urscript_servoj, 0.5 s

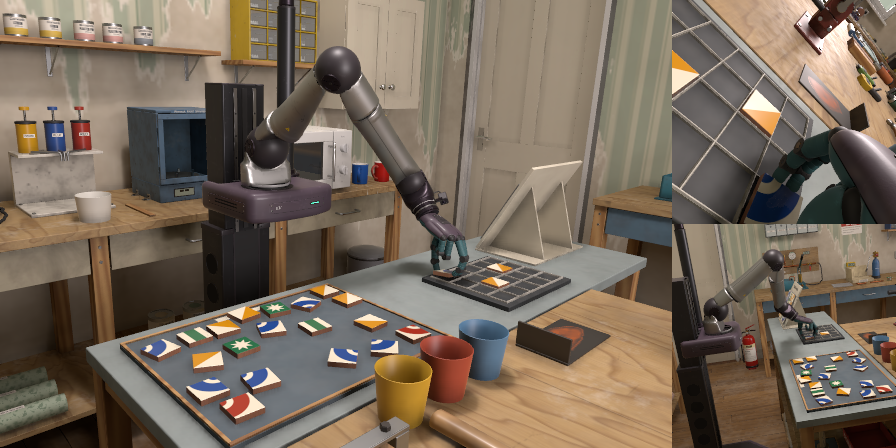R joints 5 56 46 112 -119 58 118, 524 195 895, 12 -13 -98, 99 -1 12, 43, tips 15 18 125, 24 75 125, 7 75 125, -10 42 56, -22 42 51. Torso joints 739. Base. Camera 1239 -850 1311, -71 66 -24, 68 73 3
servoj([0.0808, 0.9827, 0.8015, 1.9573, -2.0835, 1.0204, 2.0568])
rq_move(142)
set_thumb([0.015, 0.018, 0.125])
set_index([0.024, 0.075, 0.125])
set_middle([0.007, 0.075, 0.125])
set_ring([-0.010, 0.042, 0.056])
set_little([-0.022, 0.042, 0.051])
set_torso([0.739])
set_base([0.000, 0.000, 0.0000])

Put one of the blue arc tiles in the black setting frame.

servoj([0.1564, 0.9822, 0.8298, 1.9553, -2.0633, 0.9016, 2.0420])
rq_move(135)
set_thumb([0.015, 0.015, 0.124])
set_index([0.024, 0.077, 0.125])
set_middle([0.007, 0.078, 0.125])
set_ring([-0.011, 0.042, 0.057])
set_little([-0.021, 0.041, 0.052])
